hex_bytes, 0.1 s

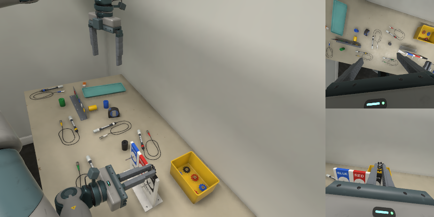R 21 580 400, 82 12 56, 56 1 -83, 16. L -202 340 780, 0 100 0, 84 0 -54, 128. Base. Camera 830, 7 60 80, 99 -12 0

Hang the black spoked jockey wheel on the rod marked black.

7227ED7747FC833805E69800800800800800800000800800800
